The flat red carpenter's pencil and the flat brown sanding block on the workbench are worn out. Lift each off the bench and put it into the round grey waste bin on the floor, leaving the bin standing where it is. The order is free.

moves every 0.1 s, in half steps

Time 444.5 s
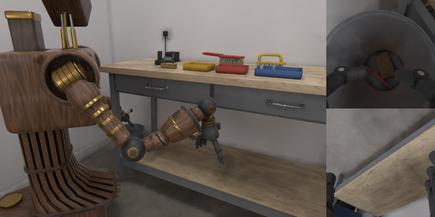C518 R551618463516598514456495590126t500425645i523574647m500574647r477574647e467601437 L428683699545580540549515414035t500527629i523397629m500475630r477400632e352587627

R500460500e500460500 L500460500e501460498
R500462500e500460500 L500462500e503462500
R500460500e500460500 L500460500e500462500
R498460499e500460500 L500460500e500460500
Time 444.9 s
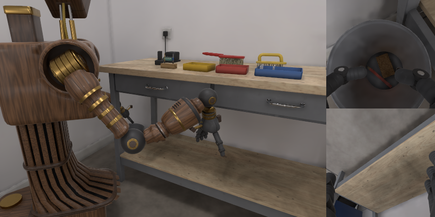C518 R551609463516598514456495590126t500425645i523574647m500574647r477574647e468592437 L428674699545580540549515414035t500527629i523397629m500475630r477400632e353578627

R498458499e500460500 L500460500e500460500
R500460500e500460500 L500460500e500460500
R500468500e497462500 L500466500e505466496
R500480500e494470501 L500480500e508478493
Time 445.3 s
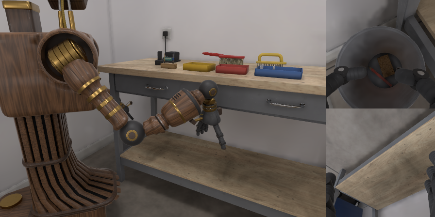C518 R551602463516598514456495590126t500425645i523574647m500574647r477574647e467583437 L428667699545580540549515414035t500527629i523397629m500475630r477400632e353570627

L501492498
hold
hold
hold
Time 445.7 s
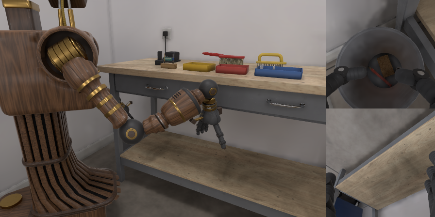C518 R551601463516598514456495590126t500425645i523574647m500574647r477574647e467581437 L428666699545580540549515414035t500527629i523397629m500475630r477400632e354569626

hold
hold
hold
hold
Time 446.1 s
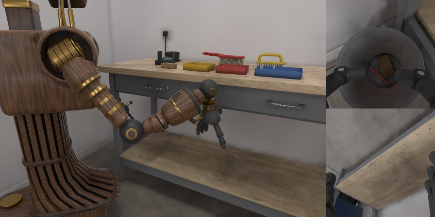C518 R551601463516598514456495590126t500425645i523574647m500574647r477574647e467581437 L428666699545580540549515414035t500527629i523397629m500475630r477400632e354569626

hold
hold
hold
hold
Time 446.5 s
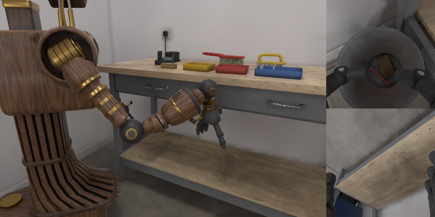C518 R551601463516598514456495590126t500425645i523574647m500574647r477574647e467581437 L428666699545580540549515414035t500527629i523397629m500475630r477400632e354569626

done
